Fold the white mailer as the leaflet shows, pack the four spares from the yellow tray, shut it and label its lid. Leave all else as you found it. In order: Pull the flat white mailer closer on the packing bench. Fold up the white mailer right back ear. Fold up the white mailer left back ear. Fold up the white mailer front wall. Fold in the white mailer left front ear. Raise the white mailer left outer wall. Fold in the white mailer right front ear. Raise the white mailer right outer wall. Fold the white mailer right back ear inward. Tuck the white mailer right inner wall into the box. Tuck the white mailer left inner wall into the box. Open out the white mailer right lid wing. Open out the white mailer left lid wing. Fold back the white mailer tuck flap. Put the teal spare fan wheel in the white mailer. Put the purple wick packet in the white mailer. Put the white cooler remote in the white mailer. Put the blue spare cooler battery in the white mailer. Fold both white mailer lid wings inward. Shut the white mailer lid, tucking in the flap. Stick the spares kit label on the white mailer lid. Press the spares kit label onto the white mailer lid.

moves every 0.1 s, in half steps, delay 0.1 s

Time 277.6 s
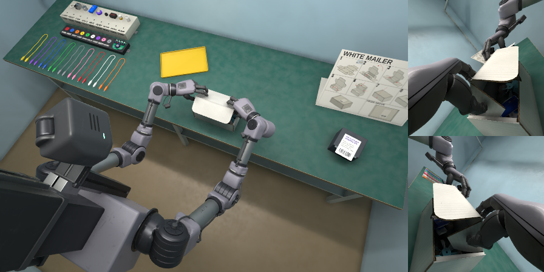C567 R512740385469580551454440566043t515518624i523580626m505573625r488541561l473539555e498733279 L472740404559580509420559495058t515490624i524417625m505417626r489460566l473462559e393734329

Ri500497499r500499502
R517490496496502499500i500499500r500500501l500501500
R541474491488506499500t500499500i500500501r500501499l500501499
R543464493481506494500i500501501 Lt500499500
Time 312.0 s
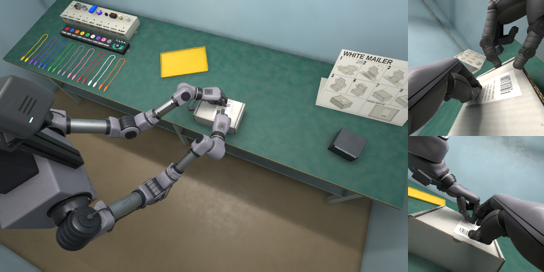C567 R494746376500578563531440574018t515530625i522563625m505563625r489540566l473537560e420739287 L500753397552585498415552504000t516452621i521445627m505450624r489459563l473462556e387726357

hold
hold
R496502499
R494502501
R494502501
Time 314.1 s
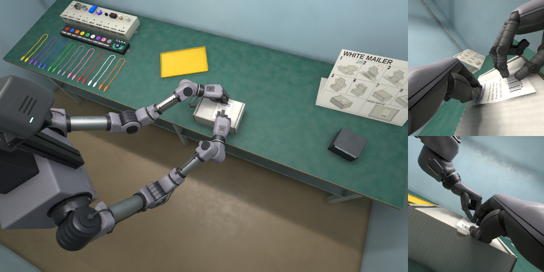C567 R495752380506564576525425561010t517539622i522563625m505563625r489540566l473537560e421741283 L503753401551586496414551507000t516453622i521445627m505451624r489459563l473462556e390721363

R507510530504500499500t496482504
R509512533504500499500t495481504
R507514532505500497500t495480503
R507514532505500497500t495479503
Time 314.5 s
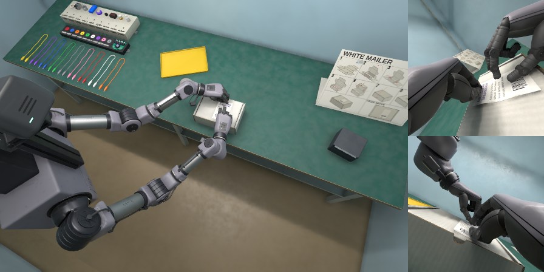C567 R497751385507561579524423558012t517536623i522563625m505563625r489540566l473537560e424738286 L503752402551586496414551507000t516452622i521445627m505451624r489459563l473462556e390720364

R507514532504500499500t495479503
R507512530502500498500t495478503 L491520504
R502496519500500500500t495477503 L491500504
R495478505496500501500 L491480504t499504501i499508498m500501500r500500499
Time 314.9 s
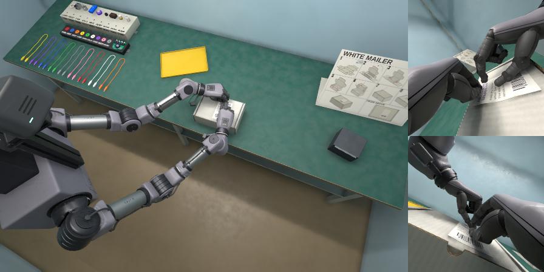C567 R500750391508559581523420556014t516534624i522563625m505563625r489540566l473537560e429733289 L503752402551586496414551507000t516452622i521445627m505451624r489459563l473462556e390720364

R492464498493500503500t495480501 L493460503i500504499l500500499
R495458493493500503500 L500450500i500503499
R499468496t500499500 L502466500i500503499m500499500r500500499
Rt503514499 L502486500
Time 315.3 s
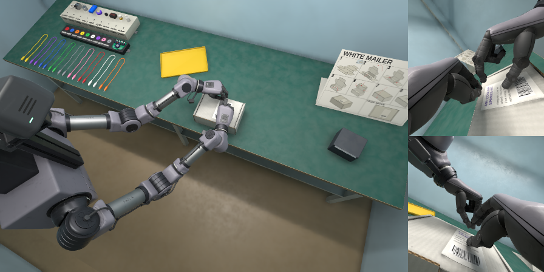C567 R499744391507562578524423559035t511513626i522563625m505563625r489540566l473537560e427733291 L502746403550587496414550507000t515456622i521447626m505452624r489459562l473462555e390720364

Rt504517499 L498500500t499501500i500503499
hold
Rt502507499 Lt499502500
hold
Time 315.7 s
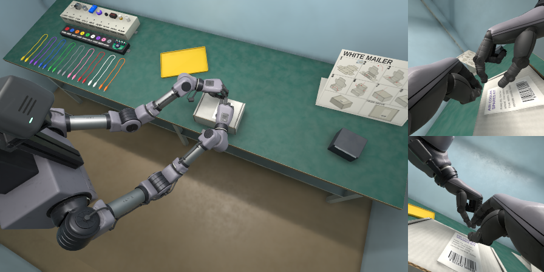C567 R499742391507562578524423559021t514527625i522563625m505563625r489540566l473537560e427733291 L502744403550587496414550507000t515456622i521447626m505451624r489459561l473462555e391719364

R502500500
Lt500502500
R502500500 Li500502499
Lm500499501
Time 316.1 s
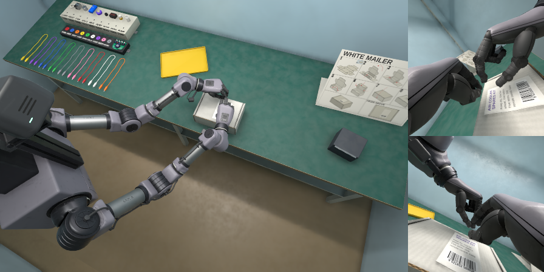C567 R499742391507562578524423559018t515530624i522563625m505563625r489540566l473537560e427733291 L502744403550587496414550507000t515457621i521447626m505451624r489459561l473462555e391719364

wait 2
R482510490491500504500 L510510492m500499500
R466518480482500508500 L520518484
R456524476477500509500 L521522478
R463524475479500510500 L519522480
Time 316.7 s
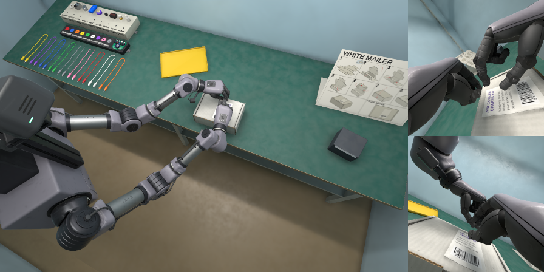C567 R496744389505567574526427564018t515530624i522563625m505563625r489540566l473537560e423735291 L504746401550587496414550507000t515457622i521447626m505451625r489459561l473462555e392718363

R473526482484500507500 L516526485
R484530488491500504500 L508528492
R491534496 L503532497
R498534498 L500532498m500501500
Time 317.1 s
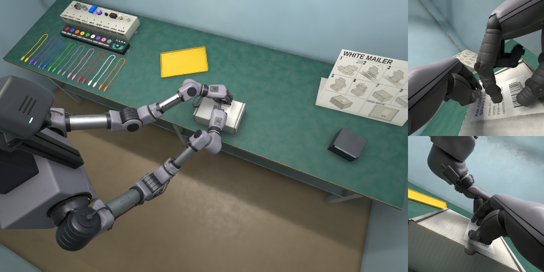C567 R490750385502575566530436571017t515531624i522563625m505563625r489540566l473537560e417738291 L507751398550587496414550507000t515457622i521447626m505450625r489459561l473462555e393716363

R514528491t499496501 L498524500t500496499i500505498m500503498
R530520486t498490503 Lt502484493i499513494m500510495
R539514482t496485504 Lt501489497i499513496m500507497r500499499l500499499
R541512481t494482505 Lt501495499i499510497m500505498
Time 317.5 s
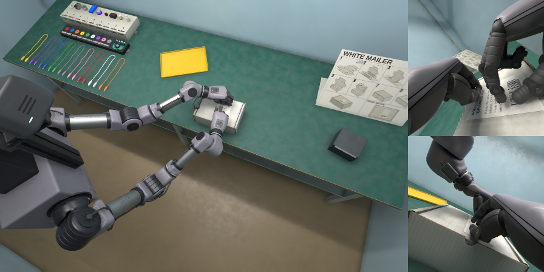C567 R492753384501575566530436571006t519543621i522563625m505563625r489540566l473537560e419738289 L508753398551586496414551507000t515454620i521447626m505450624r489459561l473462555e393716363

R540512478t493480505 L492522498t500500501i499507498m500501501r500500501l500500501
R538512478t492477505 L490522500i499508497
R524514483t491475504 L476522505
Rt490474504 L461522509
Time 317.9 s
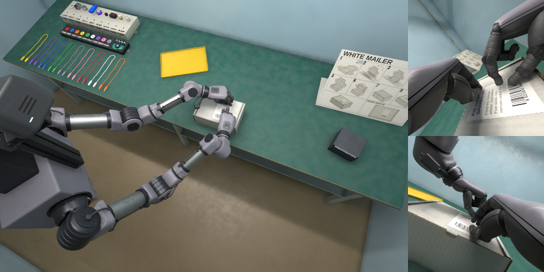C567 R501753381501575567530436571007t519541622i522563625m505563625r489540566l473537560e427735287 L508752398551586496414551507000t515454621i521447626m505451624r489459561l473461555e393716363

Rt490473504 L451524515t501499500i499508497m500504498r500500501
Rt490472503 L449524515t501499501l500500501
R497520493t490471503 L449522515
Rt490470503 L450522511
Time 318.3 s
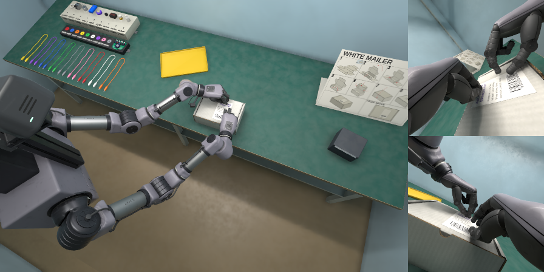C567 R502752380501574567530436571011t517538623i522563625m505563625r489540566l473537560e428735286 L502752401551586497415552507000t515453621i521447626m505449625r489459562l473462556e389723362

Rt490469503 L460524495
Rt490468502 L469524474
Rt490467502 L474524461
Rt489467501 L475524455
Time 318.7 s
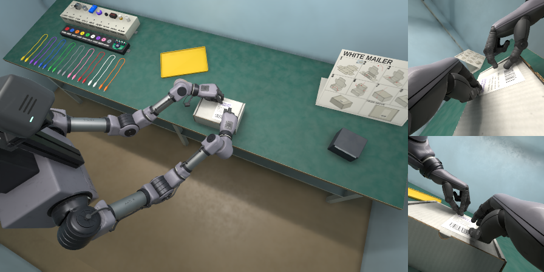C567 R502751381501574567529436571013t516535623i522563625m505563625r489540566l473537560e428735286 L495753402551586497415551507000t514452622i521447626m505449625r489459563l473461557e384728360

Rt489467501 L477524456
R497528493t489466501 L479524456
R503528505498500498500 L485524468
R508528518503500497500t489466501
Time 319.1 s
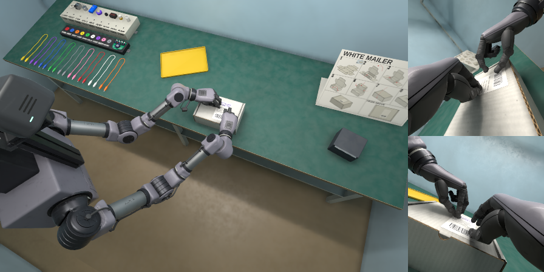C567 R502751381501574567530436571015t516533623i522563625m505563625r489540566l473537560e428735287 L492753395551586497415551507000t514452622i521447626m505449625r489459563l473461557e381732353

R511528531505500497500 L492522490
R510530535504500499500
R508530537505500497500
R506528534505500497500 L492520492
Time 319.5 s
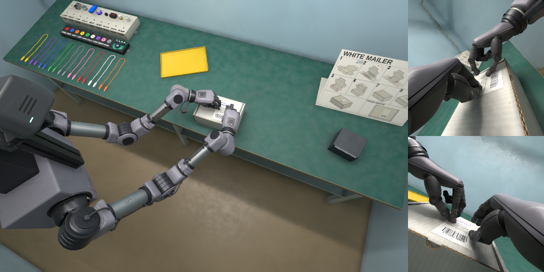C567 R506750386503572570528432568018t514530624i522563625m505563625r489540566l473537560e432730290 L492753394551586497414551507000t514453622i521447626m505449625r489459563l473461557e381733352

R500512518504500499500t491470500 L487500493
R494492501t492471500 L483478494
R492474492t493475499 L482458498t501497499i499506497
R498464489t497480499 L487450501t501494498
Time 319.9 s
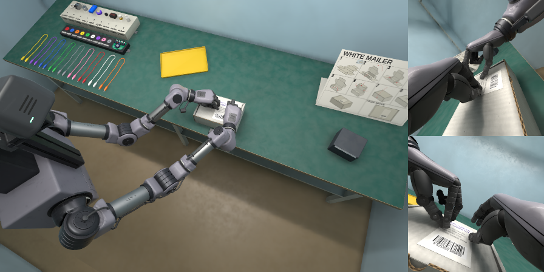C567 R507748391504569572527430566026t510522626i522563625m505563625r489540566l473537560e435726293 L490751393550587496414550507000t515456623i521449626m505451625r489459563l473461557e381733352

R502472492t500491499 L493466503i500506497m500504498l500500499
Rt506515500 L498488502t502492497i499507497r500500499
Rt507524500 Lt502491497m500505498
Rt506522499 L500502500t502490496i499508496m500505497
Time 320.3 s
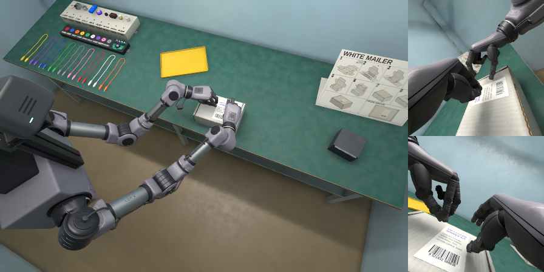C567 R507743389504570572527430566041t508507625i522563625m505563625r489540566l473537560e434727292 L488744393550587496414550507000t515456623i521449626m505451625r489459562l473461556e382733351

Rt504513499 Lt501498499i500504498m500501499r500500497l500500498
Lt500501500i500502499m500500499
Lr500500499
R503492480t500495500i501506500m500505500 L477488501t500502500i500498500m500498500
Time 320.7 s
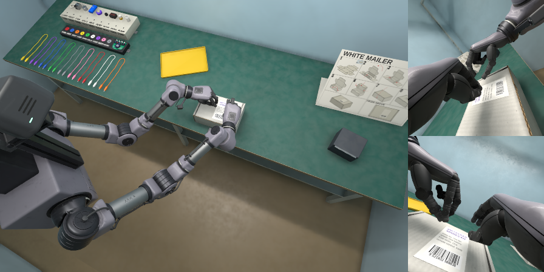C567 R507743389504569572527430566019t515529624i522563625m505563625r489540566l473537560e434727292 L488744393550587496414550507000t515457623i521449626m505451625r488459560l473461554e382733352

R510478447498500502500t500492500i501509500m500509500 L440466501t500511501i501489501m500488501r500500503l500500502
R514470421496500501500t500489500i501512500m500512500 L412450500t500522501i502481501m500480501r500501505l500501505
R514466413496500501500t500489500i501511500m500512500 L402446500t500522501i502478500m500478501r500501505
R514466413498500502500t500488500i501511500m500511500 L401444504i502484499m500485500r500501504
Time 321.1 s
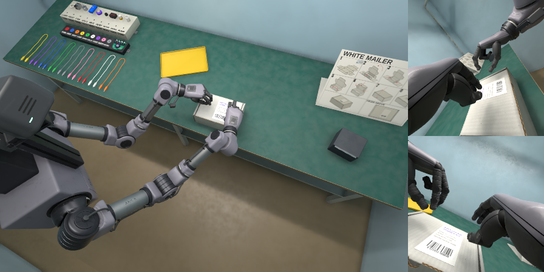C567 R508739380504571571528431567034t515523624i523571625m505572625r489540566l473537560e434731287 L478738393550587496414550507012t514467624i522440627m505440625r489459562l473462556e377737350

R514466413498500502500t500490500i501509500m500509500 L401444504r500500502l500500501
R514466411496500501500 L399442501i500498499l500500501
R516466413495500503500 L401442502
R515464415 L424456501t501499500
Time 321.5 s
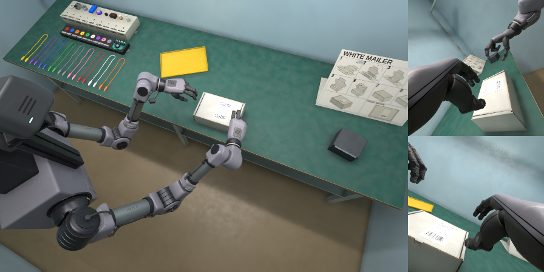C567 R511731361503572569528433569058t515510624i524583625m505584625r489540566l473537560e437735274 L457726394550586497414550507041t514481624i523425626m505425626r489460566l473462559e368743351

R516464413498500502500 L459478501
R512472431498500502500 Lm500501500
R508488465
hold
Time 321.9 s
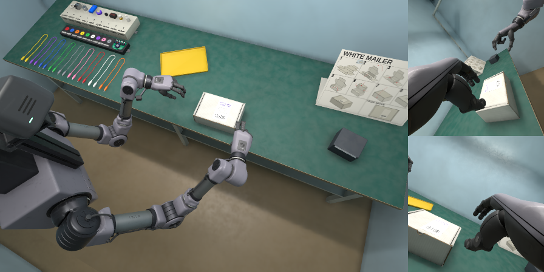C567 R514724344503574567530435570060t515509624i524584625m505584625r489540566l473537560e442735259 L447720394550587496414550507040t515481624i523425625m505425625r489460566l473462560e363745356

L500498502
R500500502
hold
hold
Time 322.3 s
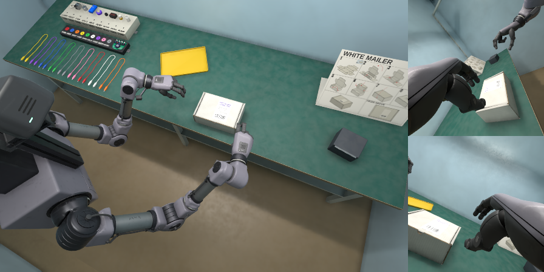C567 R514724343502574567530435570060t515509624i524584625m505584625r489540566l473537560e442735258 L447720394550587496414550507040t515481624i523425625m505426625r489460566l473462560e363745356

hold
hold
hold
hold
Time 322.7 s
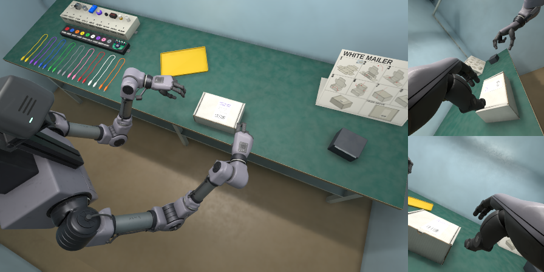C567 R514724343502574567530435570060t515509624i524584625m505584625r489540566l473537560e442735258 L447720394550587496414550507040t515481624i523425625m505426625r489460566l473462560e363745356

hold
hold
hold
hold
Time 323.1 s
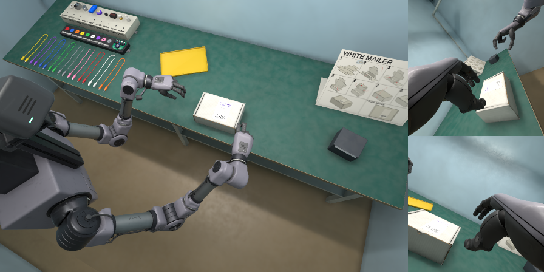C567 R514724344502574567530435570060t515509624i524584625m505584625r489540566l473537560e442735258 L447720394550587496414550507040t515481624i523425625m505426625r489460566l473462560e363745356

done
